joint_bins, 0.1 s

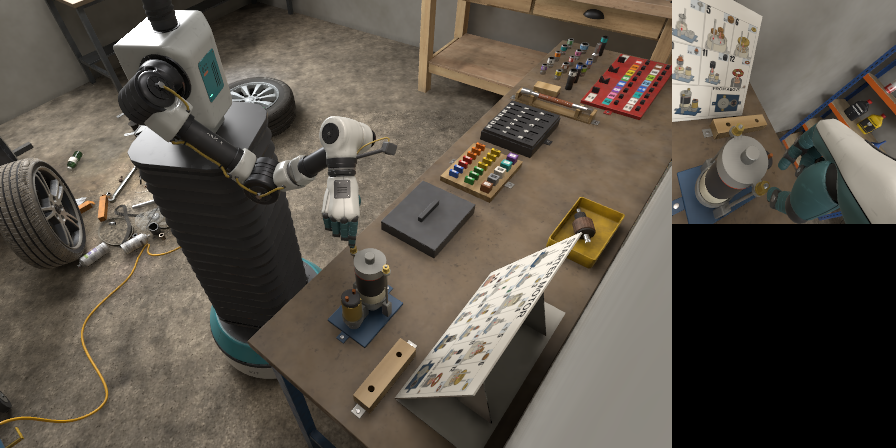R joints 35 -6 92 -52 -109 55, 495 -315 234, 2 -12 -99, 19 -97 12, 12, tips 15 28 125, 15 66 126, 6 43 74, -10 40 66, -21 39 60. Torso joints 441. Base. Camera 684 -927 970, -23 64 -73, 97 24 -10

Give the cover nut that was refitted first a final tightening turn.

128 129 131 132 131 121 30 128 128 128 128 128 128 128 128 128 128 128 128 128 128 128 128 128 128 128
